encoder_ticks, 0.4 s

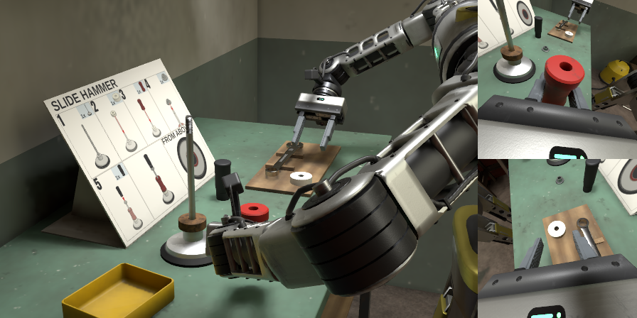R joints 59 90 -90 84 -31 66 -112, 347 -414 85, 17 74 -65, 98 -22 1, 58. L joints 65 60 -102 109 -20 27 -107, 368 78 88, 8 -93 -37, -100 -8 0, 39. Torso joints 473. Base. Camera 176 963 546, 22 -91 -34, -97 -24 -1
2716,3074,1028,3007,1700,2803,778,58,2787,2735,884,3292,1823,2351,825,39,473,0,0,2048

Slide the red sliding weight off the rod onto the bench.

2716,3075,1028,3008,1700,2803,777,58,2666,2701,935,3214,1869,2380,705,27,472,0,0,2048
